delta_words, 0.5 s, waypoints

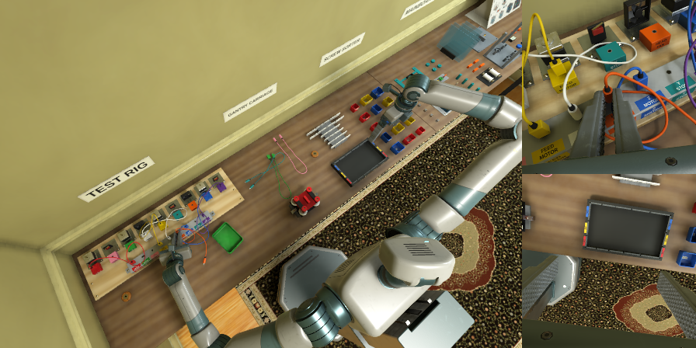R 521 950 616, 0 100 0, 81 0 59, 128. L -404 1295 243, -22 64 74, 96 1 28, 10. Base. Camera 1353, 0 92 40, 100 0 0

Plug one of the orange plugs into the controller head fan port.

R left 1 away 1 tipaway 0 L right 2 down 12 near 1 tipnear 1 tipright 1 close 10 B500500500
